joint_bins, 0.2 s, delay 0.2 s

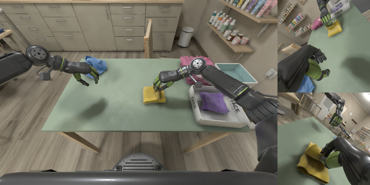R joints 60 45 -65 85 122 -63 -70, 481 -111 59, -2 36 -93, -3 93 36, 0, tips 16 44 122, 21 58 126, 4 56 125, -12 51 122, -27 53 109. L joints 86 67 -89 97 122 -55 -51, 481 249 116, 5 -13 -99, -35 92 -14, 31, tips 15 -24 124, 21 -70 125, 4 -70 125, -12 -71 122, -27 -72 109. Torso joints 360. Base. Head 0 52. Camera 98 1 522, 62 0 -79, 0 -100 0

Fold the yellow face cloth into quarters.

123 130 131 123 131 125 119 0 128 128 128 128 128 128 128 128 128 128 128 128 128 128 128 128 128 128 128 128 128 128 82 128 128 128 128 128 128 128 128 128 128 128 128 128 128 128 128 128 128 128 128 128
